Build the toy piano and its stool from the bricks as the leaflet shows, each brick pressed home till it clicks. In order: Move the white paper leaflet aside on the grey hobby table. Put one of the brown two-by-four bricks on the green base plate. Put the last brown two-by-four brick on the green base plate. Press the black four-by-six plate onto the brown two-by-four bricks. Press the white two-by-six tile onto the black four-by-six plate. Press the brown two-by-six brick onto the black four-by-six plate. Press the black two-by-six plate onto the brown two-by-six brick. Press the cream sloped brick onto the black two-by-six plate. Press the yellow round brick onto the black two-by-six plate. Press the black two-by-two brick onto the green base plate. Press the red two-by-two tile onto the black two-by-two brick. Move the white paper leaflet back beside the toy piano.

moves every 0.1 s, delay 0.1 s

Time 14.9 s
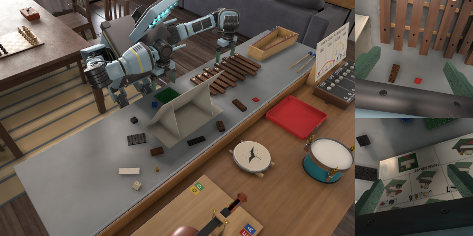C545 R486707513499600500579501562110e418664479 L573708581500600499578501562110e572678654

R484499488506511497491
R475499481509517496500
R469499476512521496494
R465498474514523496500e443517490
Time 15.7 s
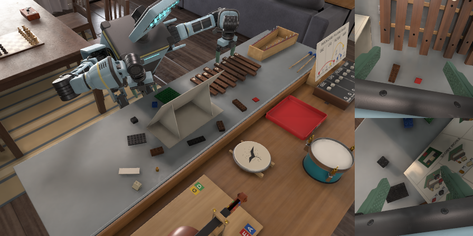C545 R463706496515595528598482508083e384675472 L573707581500600499578501562110e572678654

R465497473517522502494e458517508
R471497474518521503500e468513508
R479497475518521504494
R492497475519520505500
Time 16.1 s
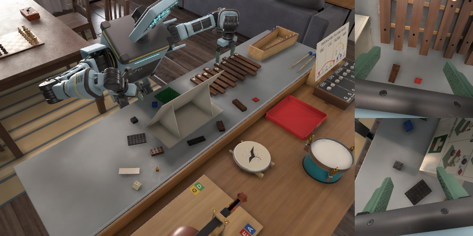C545 R449705485525586545595487472070e366682475 L573707581500600499578501562110e572678654

R505497476519519506494
R520497477520518507500
R532497478520518507494
R539496478520517508500
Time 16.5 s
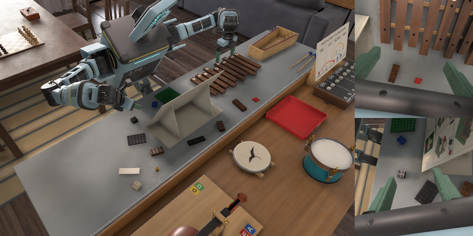C545 R453703474532573561583508445058e367684475 L573708581500600499578501562110e572678654

R541496479521516509494e543499490
R541497480521514509500e546498492
R538497481519513509500
R529497485515510507500
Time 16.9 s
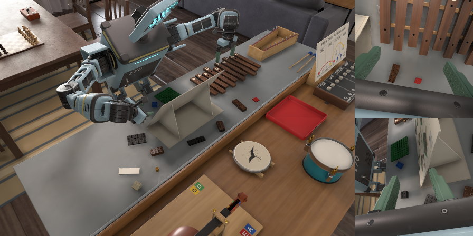C545 R471702465539557573566537435052e385684470 L573707581500600499578501562110e572678654

R519498490510506505500
R509499495505503502500
R503500498501501500497
R500500500500500500497
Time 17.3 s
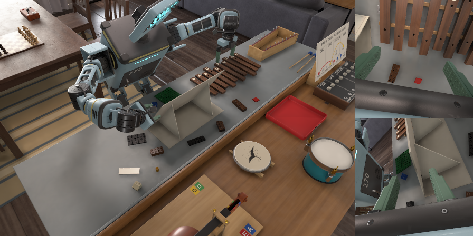C545 R478701461542550576558550436052e397685470 L573708581500600499578501562110e572678654

hold
hold
hold
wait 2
R504505507
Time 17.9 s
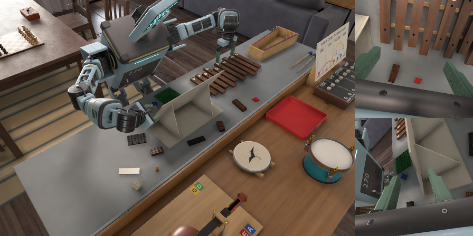C545 R478701461541550576558550436049e397685470 L573708581500600499578501562110e572678654

R509511516
R513516523500501500500
R514517525
R512514521
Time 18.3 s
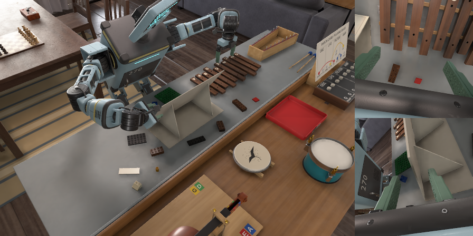C545 R481705467542550576558550435049e395687469 L573708581500600499578501562110e572678654

R508511515
R504506508
hold
hold
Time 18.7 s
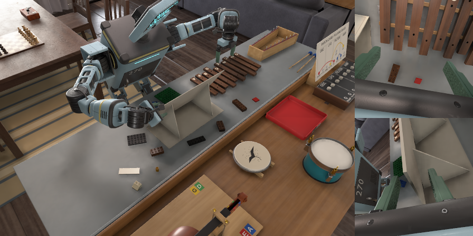C545 R485710474542550576558550435049e394689469 L573708581500600499578501562110e572678654

R500500500500500500460
R500500500500500500460
R500500500500500500460
R500500500500500500467
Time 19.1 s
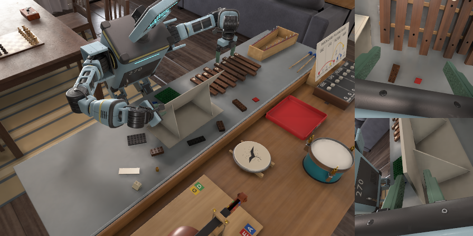C545 R485710474542550576558550435026e394689469 L573708581500600499578501562110e572678654

hold
hold
R500497500
R500486500e500491501
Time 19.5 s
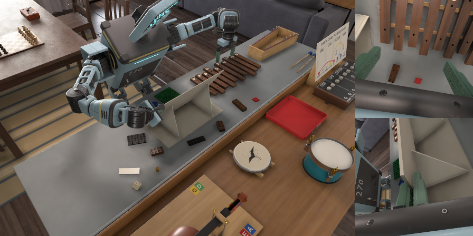C545 R485710474542550576557550435003e394689469 L573708581500600499578501562110e572678654

R500474500e502486502
R500470500e503487502
R500474501502500498500
R500485500
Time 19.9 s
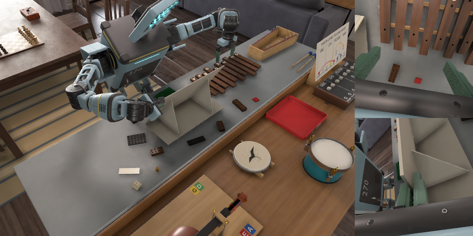C545 R485701474541552575557550435003e395684470 L573708581500600499578501562110e572678654

R500493500
hold
hold
hold
R488499497502504498500
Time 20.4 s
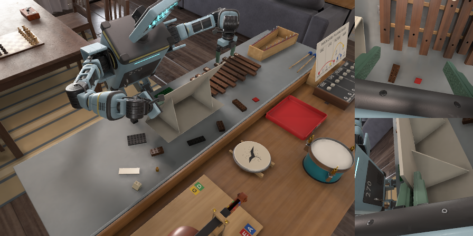C545 R485698474542551575557550435003e395683470 L573708581500600499578501562110e572678654

R474499494502508498500
R460498491502512499500
R453497490501513499500
R450497488501514499500e441503515
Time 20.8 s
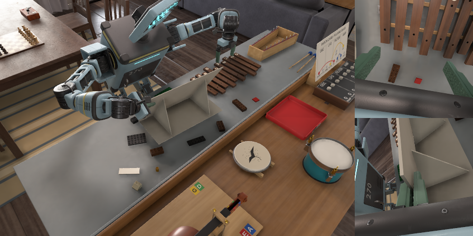C545 R472698472552550569548550428003e382685471 L573708581500600499578501562110e572678654

R450498488502514499500
R450497489502514498500
R450498489501514499500 L500501498500500500496
R450497488501514499500 L498505489500502500500e504503489
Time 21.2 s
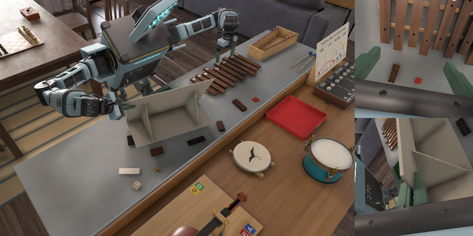C545 R451697467566550556531550419003e357687479 L573708581500600499578501562110e572678654

R450498488501515498500 L497510477500504500488
R450498487501515498500 L496516462500506500500
R450498487501514498500 L495520452500508500492
R450498486501514498500 L494523447500509500500
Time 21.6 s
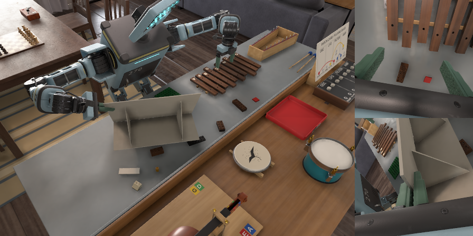C545 R429697461576551540512550414003e339692491 L572713569499600499582501557092e574678646

R451498485501515498500 L494523446500509500492
R450498484501515498500e479514527 L494523445500509499500e499498449
R450498484501515498500 L494523445499509499491e495498448
R451498483500515498500 L493523445499509500500
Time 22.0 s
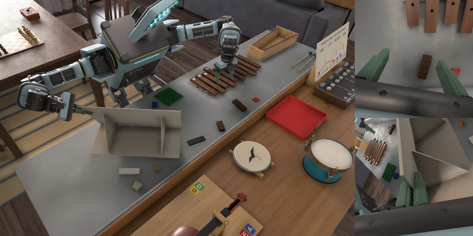C545 R407696455583550522493550414003e328697503 L569723545500600500589500545075e575677624

R450499482500516498500 L494523445499509500492
R451498481500515498500 L494523445499509500500
R451499481500515498500 L494523445499509500492
R451499480500516498500 L494523444499509499500
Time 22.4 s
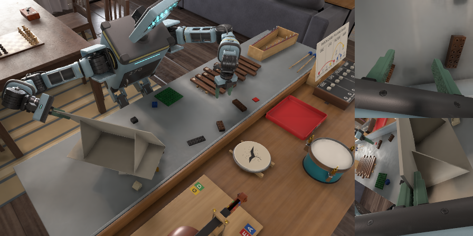C545 R386696447586551502473550418003e322701512 L566733522499600500594501533059e571680601

R450499480500516498500e495506512 L494522445500509499493e470512445
R453499481500515498500e497505507 L494520450500508500500e467512449
R456498482499514497500e498503506 L496518454499507500500e465515455
R454498482499514498500e498501504 L497518465499506499500e468513464
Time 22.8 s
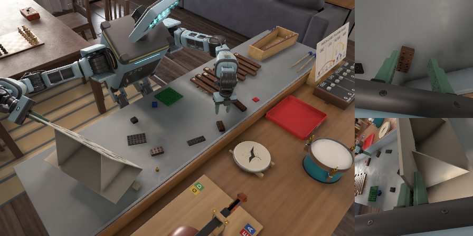C545 R365696438584551482454550427003e320703517 L564743500499600501598501521050e559686578

R452499481500514498500e499499502 L498515478e477511477
R456504483499513498500e500501502 L500509489499502499500
R465513486499511498500 L501504496499501500497
R477519491499508499500
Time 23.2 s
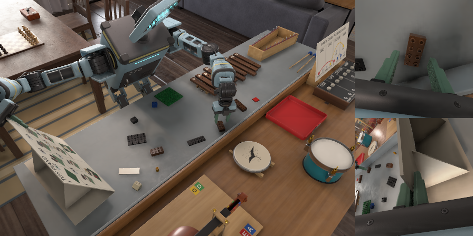C545 R345698431579551465440550438003e320702517 L563748491500600500599500516050e549691567

R490523496
R498522499
R500519500
R501512500
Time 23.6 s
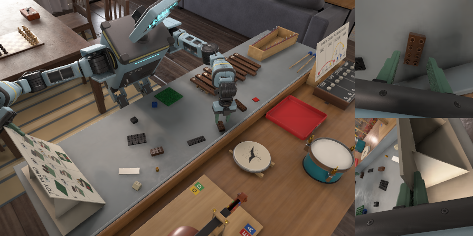C545 R341708429577551461437550441003e319704520 L563748491500600500599500516047e549691567

R501504500
hold
R500500500499500499500
hold
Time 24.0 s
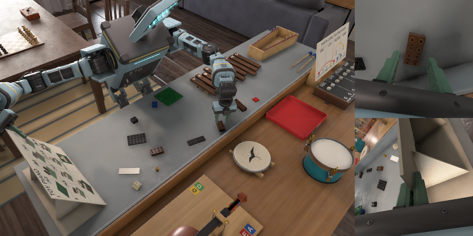C545 R341710429577550461437550440003e318705521 L563748491500600500599500516047e549691567

hold
R500499500499500499527 L500511501500499500500
R500499500499500500500 L500522501
L500524501501499500500
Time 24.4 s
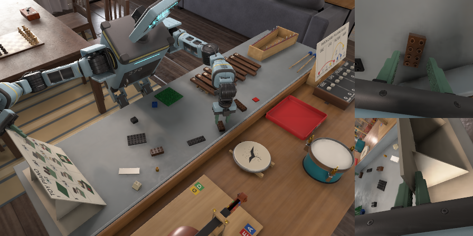C545 R341710429577550461437550440014e318705521 L563751491500600500599500516047e549692567

R499500501500500500515 L500517500500499500460
R493496504 L499509499500500500460
R486492507500500500509 L500503500500500500463
R480488510
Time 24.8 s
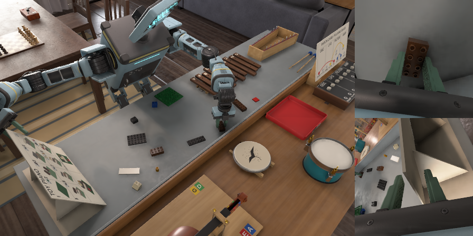C545 R339709430577550461437550440043e318705522 L563757491500600500599500517031e549696567

R478486512500500500505e500498498
R481487511
R487491507
R493495503
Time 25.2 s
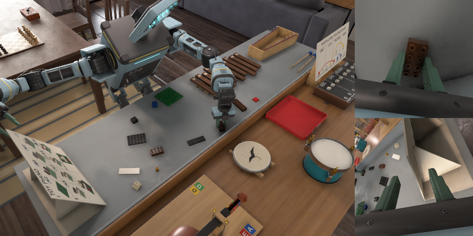C545 R330703435577550460437550440050e318704522 L563757491500600500598500517031e549696567

hold
hold
hold
R504504513499498503500 L497491504500499500500
R507507527497497506500 L492482509500498500500
